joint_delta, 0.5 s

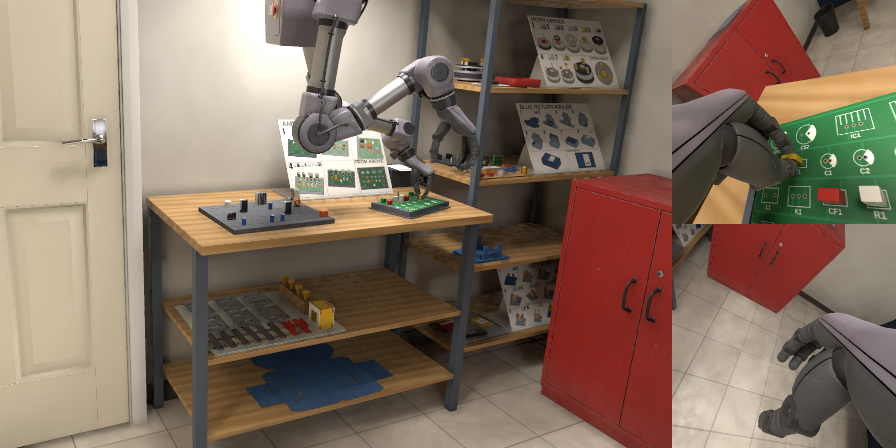R joints -15 3 140 0 -100 0, 313 -287 283, -21 -5 -98, 98 0 -21, 60, tips 15 9 125, 24 84 126, 5 84 125, -14 85 122, -36 84 110. L joints 13 14 64 43 -46 -50, 518 335 46, 6 0 -100, -87 48 -5, 0, tips 15 -40 124, 21 -55 125, 5 -45 63, -12 -43 56, -28 -41 51. Torso joints 659. Base. Camera -387 -1779 564, 26 93 -27, 96 -26 6

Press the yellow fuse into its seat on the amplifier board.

R500499501500500499501t500500500i500500500m500499500r500501500l500500500 L501498488505509490500t506480492i499519491m500500500r500500500l500500500 B500500500
